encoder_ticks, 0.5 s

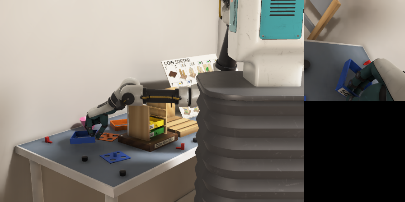R joints 2 20 90 12 -46 2, 487 -374 57, 15 -11 -98, 99 -1 16, 0, tips 15 38 124, 24 52 125, 6 53 125, -10 42 56, -22 41 51. Torso joints 444. Base. Camera 256 935 516, 2 -97 -24, -100 -1 -1
2070,2271,3071,2182,1526,2073,0,15,38,124,24,52,125,6,53,125,-10,42,56,-22,41,51,444,0,0,2048

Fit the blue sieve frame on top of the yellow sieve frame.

1999,2246,3215,2138,1452,2154,0,16,48,120,22,46,123,5,49,123,-11,43,56,-21,41,51,444,0,0,2048
